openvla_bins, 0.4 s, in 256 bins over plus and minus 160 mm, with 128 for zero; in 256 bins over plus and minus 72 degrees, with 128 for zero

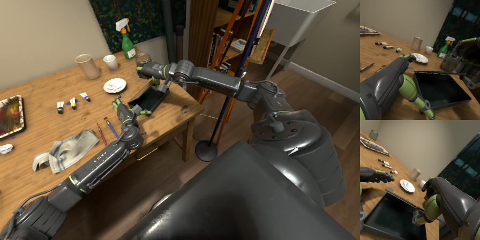R -157 -173 641, -45 30 84, -75 -64 -17, 36, tips 15 12 111, 15 82 112, 6 43 74, -10 40 66, -22 39 59. L -210 -73 655, 24 -41 88, 90 43 -5, 96, tips 18 35 108, 23 -128 109, 4 -131 109, -13 -128 107, -30 -119 90. Camera 542, 0 -59 -81

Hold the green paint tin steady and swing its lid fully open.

124 123 126 130 125 130 91 128 129 128 128 128 128 128 128 128 128 128 128 128 128 128 105 130 132 129 116 111 255 128 127 129 127 128 128 128 129 129 128 127 127 128 126 126
